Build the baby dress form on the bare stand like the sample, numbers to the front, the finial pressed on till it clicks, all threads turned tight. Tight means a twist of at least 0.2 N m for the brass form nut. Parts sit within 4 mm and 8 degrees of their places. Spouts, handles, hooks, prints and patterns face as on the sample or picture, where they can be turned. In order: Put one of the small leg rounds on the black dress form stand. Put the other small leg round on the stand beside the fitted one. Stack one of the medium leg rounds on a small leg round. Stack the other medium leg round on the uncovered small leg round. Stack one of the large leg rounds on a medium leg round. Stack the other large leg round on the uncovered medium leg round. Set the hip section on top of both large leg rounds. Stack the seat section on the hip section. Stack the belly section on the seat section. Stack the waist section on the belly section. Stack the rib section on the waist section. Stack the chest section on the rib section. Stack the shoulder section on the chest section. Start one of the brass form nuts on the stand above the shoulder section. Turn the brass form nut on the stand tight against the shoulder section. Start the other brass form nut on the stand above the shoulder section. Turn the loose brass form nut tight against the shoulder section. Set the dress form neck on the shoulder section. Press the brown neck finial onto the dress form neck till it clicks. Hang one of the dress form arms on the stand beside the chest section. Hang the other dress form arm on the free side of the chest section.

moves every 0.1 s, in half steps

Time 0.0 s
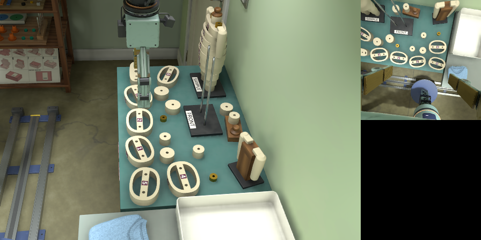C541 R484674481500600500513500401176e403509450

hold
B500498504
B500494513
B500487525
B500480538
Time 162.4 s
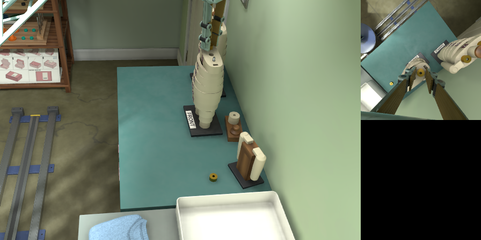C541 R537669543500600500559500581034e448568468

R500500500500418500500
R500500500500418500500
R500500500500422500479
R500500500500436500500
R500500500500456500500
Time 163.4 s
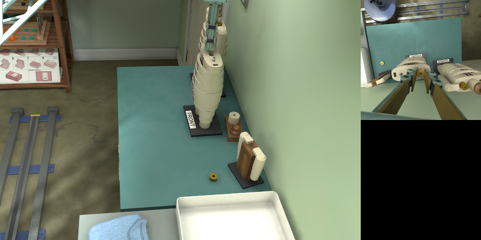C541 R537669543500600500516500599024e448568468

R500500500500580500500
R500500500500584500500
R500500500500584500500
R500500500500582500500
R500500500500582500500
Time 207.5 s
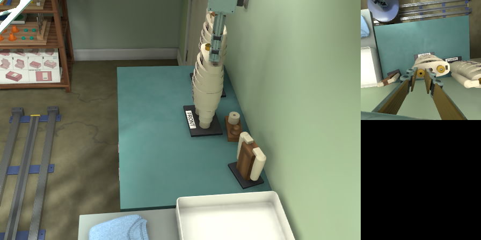C541 R540669525500600500512500599025e447558457

R500506500
R500504500500504500500
R500502500500520500500
R500502500500540500500
R500502500500562500500
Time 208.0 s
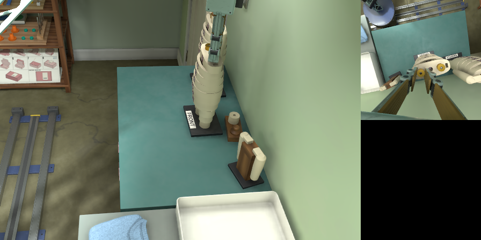C541 R540669525500600500527500596025e448558457

R500502500500576500500
R500502500500584500500
R500502500500584500500
R500502500500584500500
R501502502500584500500
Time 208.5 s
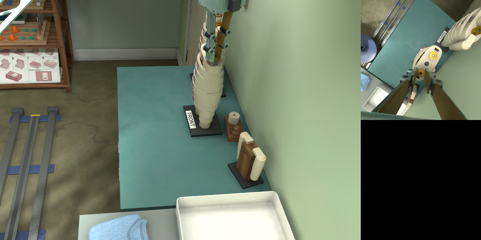C541 R540669525500600500585500553025e447558457

R500502500500584500500
R500502500500584500500
R500502500500584500500
R500502500500584500500
R500502500500584500500
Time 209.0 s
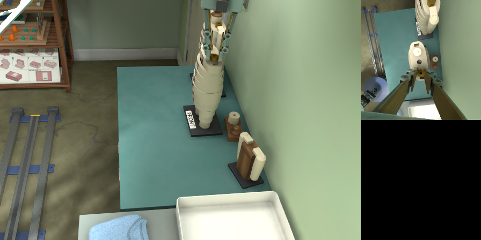C541 R540669525500600500598500479025e447558457

R500502500500584500500
R500502500500584500500
R500502500500584500500
R500502500500584500500
R500502500500584500500
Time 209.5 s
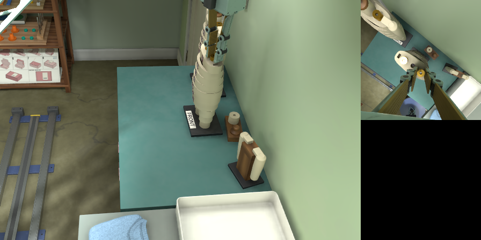C541 R540669525500600500555500416025e447558457

R500502500500584500500
R500502500500584500500
R500502500500584500500
R500502500500584500500
R500502500500584500500
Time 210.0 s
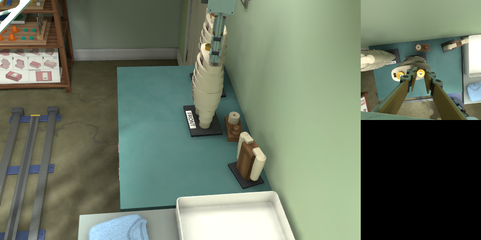C541 R540669525500600500481500402025e447558457

R500500500500584500500
R500500500501584502500
R500500500501584502500
R500500500500584500500
R500500500499584498500
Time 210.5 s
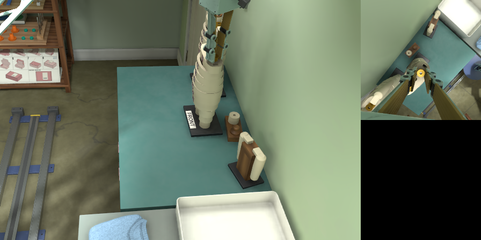C541 R540669525500600500418500443025e448558457

R500500500500584500500
R500500500500584500500
R500500500503584500500
R500500500502584499500
R500500500500584500500
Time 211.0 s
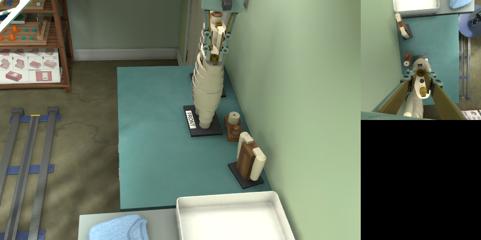C541 R540669525500600501401500517025e447557456

R500500500498584501510
R500500500500572500509
R500500500500558500500
R500500500500534500500
R501502502500514500500
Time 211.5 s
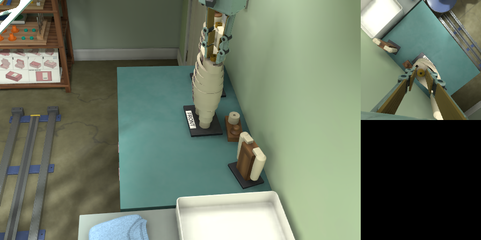C541 R540669525500600500427500568034e447558457

hold
hold
hold
hold
R500500500500478500500
R500500500500456500500
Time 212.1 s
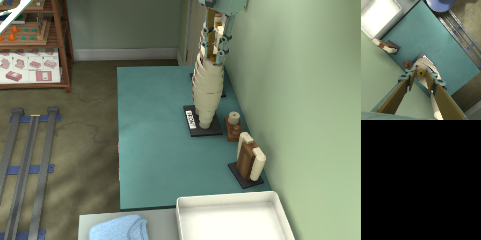C541 R540670525500600500424500565034e447558457

R500498500500436500500
R500500500500424500500
R500500500500418500500
R500500500500418500500
R500500500500418500500
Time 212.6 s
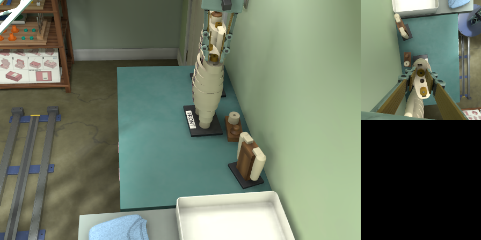C541 R540670525500600500400500503034e447558457

R500500500500418500500
R500500500500416500500
R500500500500416500500
R500498500500418500500
R500500500500418500500
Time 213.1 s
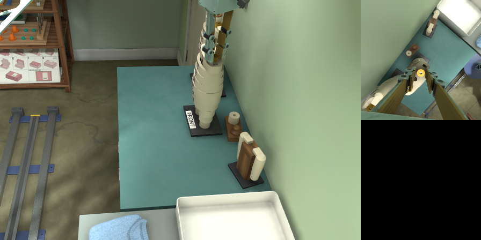C541 R540669525500600500426500433034e447558457

R500500500500418500500
R500500500500416500500
R500500500500416500500
R500500500500418500500
R500500500500418500500
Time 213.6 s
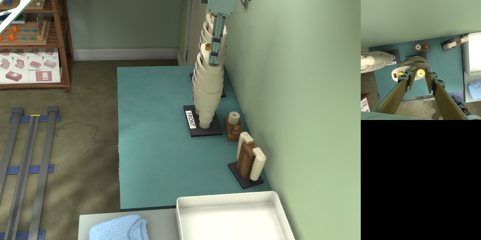C541 R540669525500600500492500400034e448558457

R500500500500418500500
R500500500500418500500
R500500500500416500500
R500500500500416500500
R500500500499418498500
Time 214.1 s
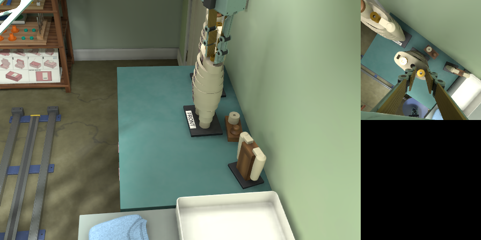C541 R540669525500600500564500423034e448558457

R500500500499418498500
R500500500500418500500
R500500500500416500500
R500500500500416500500
R498498501500416500500
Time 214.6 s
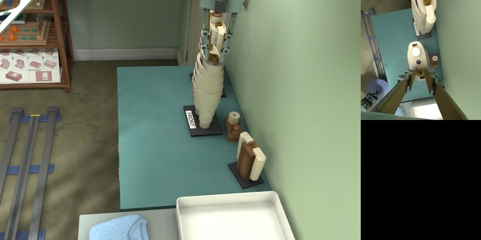C541 R540669525500600500599500488034e447558457

R500500500500418500500
R500500500500418500500
R500500500500418500500
R500500500500418500500
R500500500500418500500
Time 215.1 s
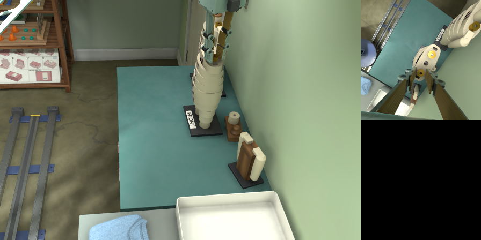C541 R540669525500600500580500560034e447558457

R500500500500416500500
R500500500500416500500
R500500500500418500500
R500500500500424500479
R500500500500436500500
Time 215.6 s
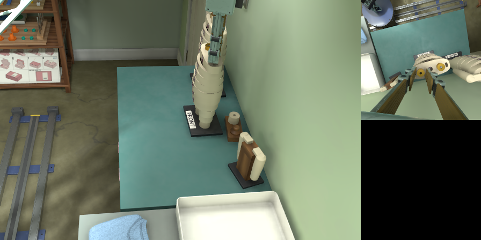C541 R540669525500600500518500598033e447558457

R500500500500456500500
R500500500500480500500
R500500500500504500500
R500500500500528500500
R500500500500550500500
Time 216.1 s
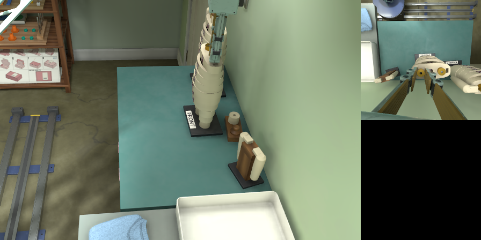C541 R540669525500600500506500600025e447558457

R500500500500570500500
R500500500500580500500
R500500500500582500500
R500500500500582500500
R500500500500584500500
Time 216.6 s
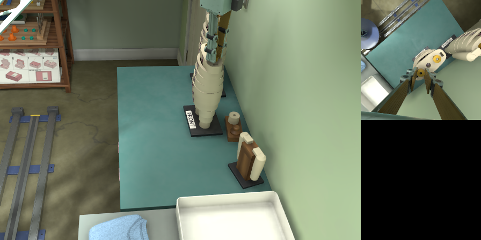C541 R540669525500600500569500572025e447558457

R500500500500582500500
R500500500500582500500
R500500500500584500500
R500500500500584500500
R500500500500582500500
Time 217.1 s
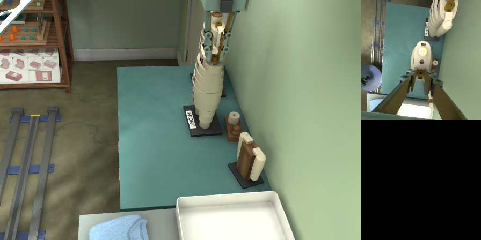C541 R540669525500600500600500504025e447558457

R500500500500582500500
R500500500500582500500
R500500500500582500500
R500500500500584500500
R500500500500584500500
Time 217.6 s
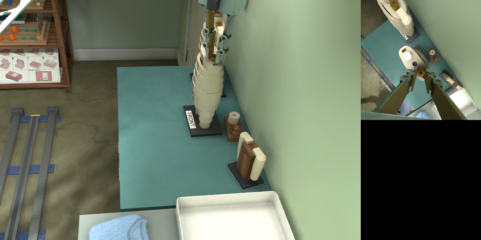C541 R540669525500600500575500434025e447558457

R500500500500584500500
R500500500500582500500
R500500500500582500500
R500500500500584500500
R500500500500584500500
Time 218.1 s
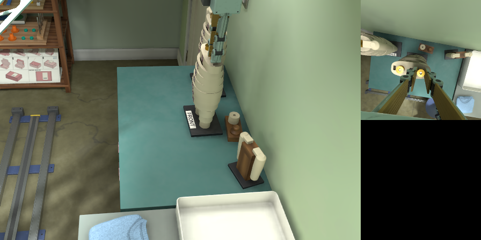C541 R540669525500600500509500400025e447558457

R500500500500582500500
R500500500500582500500
R500500500500582500500
R500500500500584500500
R500500500500584500500
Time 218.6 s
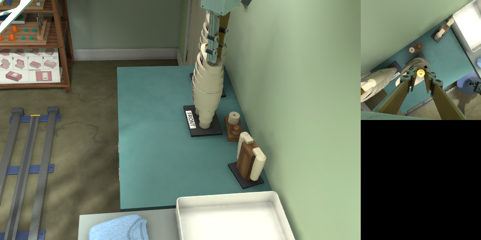C541 R540669525500600500437500422025e447558457

R500500500500582500500
R500500500500582500500
R500500500500582500500
R500500500500584500500
R500500500500584500500
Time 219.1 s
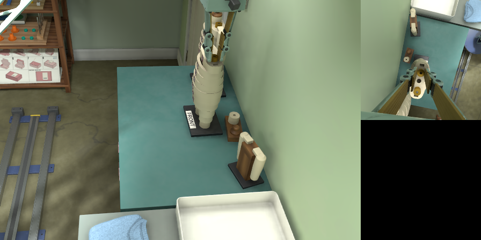C541 R540670525500600500401500487025e447558457

R501500502500582500500
R501500502500582500500
R501500502500582500510
R500500500502572499508
R500500500502558499500
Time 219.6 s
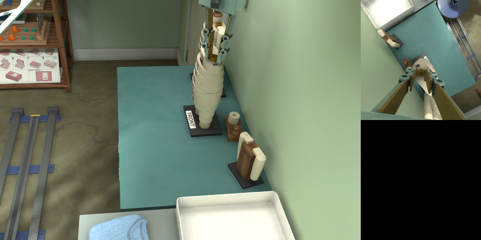C541 R540670525500600500418500557036e448558457

R500498500500536500500
hold
hold
hold
hold
hold
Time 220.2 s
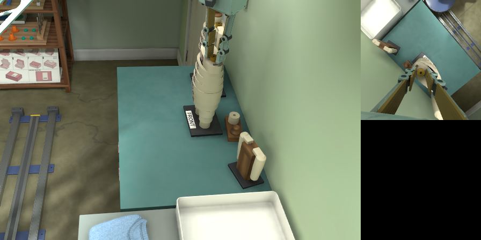C541 R540669525500600500428500569034e448558457

hold
R500500500500480500500
R500500500500458500500
R500500500500436500500
R500500500500424500500
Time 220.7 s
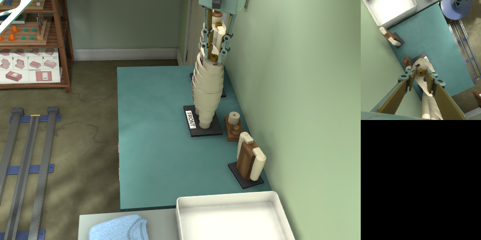C541 R540669525500600500408500540034e448558457

R500500500500418500500
R499500498500416500500
R500500500500416500500
R500500500500418500500
R500500500500418500500
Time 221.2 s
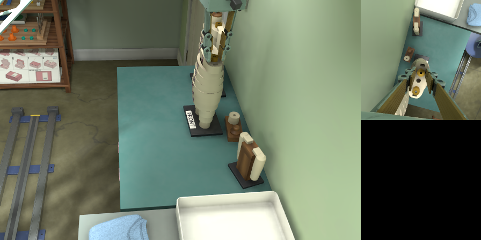C541 R540669525500600500406500466034e447558457

R500500500500418500500
R500500500500416500500
R500500500500418500500
R500500500500418500500
R500500500500418500500
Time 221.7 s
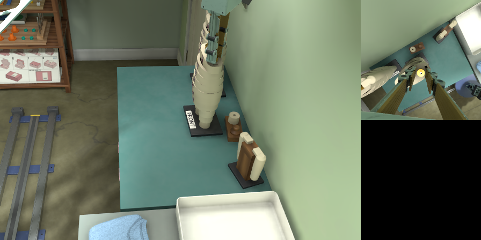C541 R540669525500600500456500410034e447558457

R500500500500418500500
R500500500500418500500
R500500500500416500500
R500500500500416500500
R500500500500416500500
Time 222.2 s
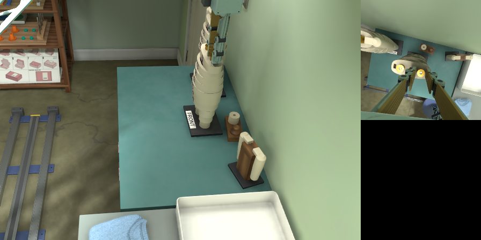C541 R540669525500600500530500405034e447558457

R500500500500418500500
R500500500500418500500
R500500500499418498500
R500500500499418498500
R500500500500416500500
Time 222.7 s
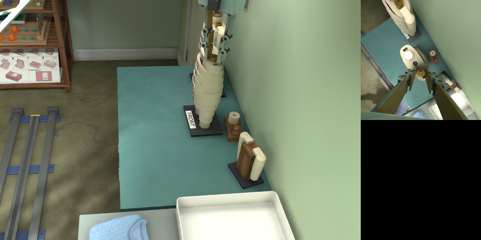C541 R540669525500600500588500452034e447558457

R500500500500416500500
R500500500500418500500
R500500500500418500500
R500502500500416500500
R500500500500418500500
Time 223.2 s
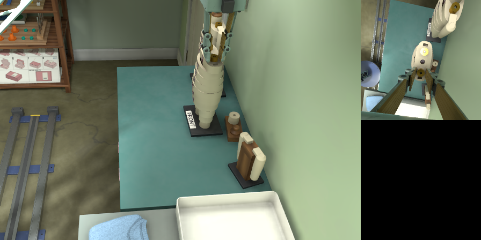C541 R540670525500600500596500526034e447558457

R500498500500418500500
R500500500500418500500
R500500500500416500500
R500500500500416500500
R500500500500416500500
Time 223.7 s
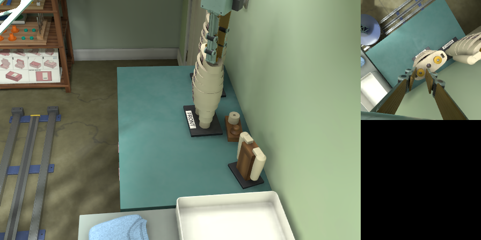C541 R540669525500600500552500586034e448558457

R500500500500418500500
R500500500500424500479
R500500500500436500500
R500500500500456500500
R500500500500480500500
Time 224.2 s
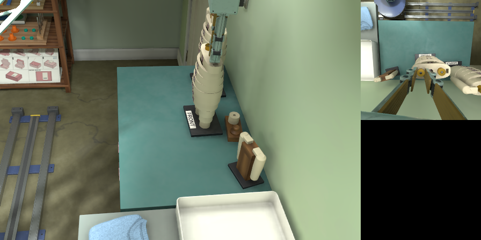C541 R540669525500600500498500600026e448558457

R500502500500504500500
R500500500500528500500
R500500500500550500500
R500502500500568500500
R500502500500580500500
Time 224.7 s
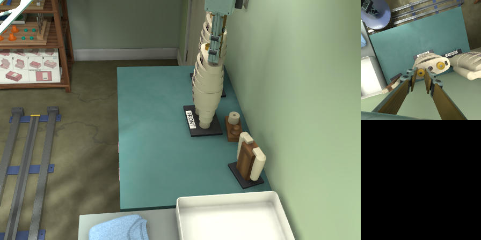C541 R540669525500600500537500593025e448558457

R500502500500584500500
R500502500500582500500
R500502500500582500500
R500502500500582500500
R500502500500582500500
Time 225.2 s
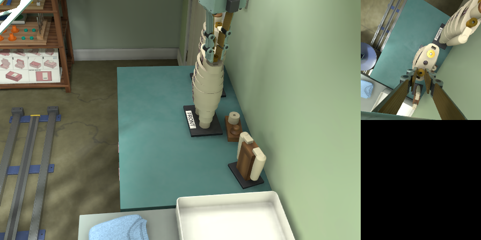C541 R540669525500600500591500542025e448558457

R500502500500584500500
R500502500500584500500
R500502500500582500500
R500502500500582500500
R500502500500584500500
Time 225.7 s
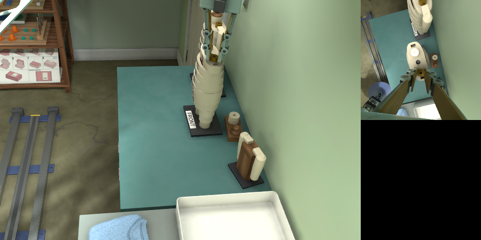C541 R540669525500600500594500467025e447558457

R500502500500584500500
R500502500500584500500
R500502500500582500500
R500502500500582500500
R500502500500582500500
